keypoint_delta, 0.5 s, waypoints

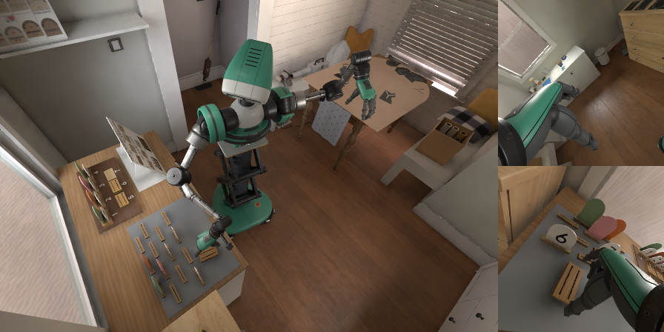R -130 1198 389, 3 100 1, -89 3 -46, 72, tips 15 -12 123, 15 106 123, 6 43 74, -10 40 66, -21 39 59. L 538 676 876, 0 100 0, -45 0 89, 96, tips 15 12 123, 21 -106 124, 4 -106 125, -13 -107 122, -28 -104 102. Base. Camera 1268, 5 79 61, 100 -6 0

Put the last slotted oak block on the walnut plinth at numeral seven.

R501542500493502496501498500t500500500m500500500r500500500l499500500 L500500500 B500500500
